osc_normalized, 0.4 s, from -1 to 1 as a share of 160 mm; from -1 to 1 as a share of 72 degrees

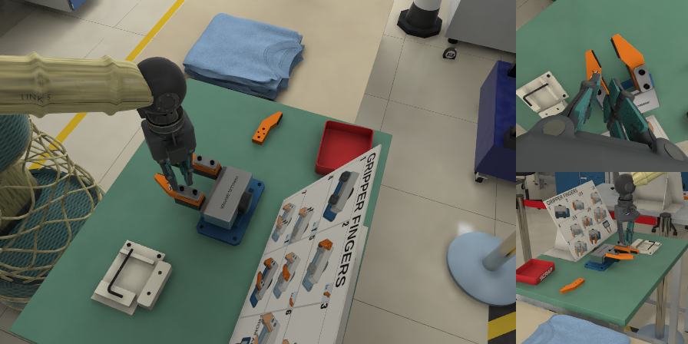R 743 -14 118, 0 0 -100, 67 74 0, 16. Camera 1060 -401 787, -21 55 -81, 92 38 2

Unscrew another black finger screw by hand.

[0.068, 0.028, -0.075, -0.004, -0.006, -0.710, 0.71]
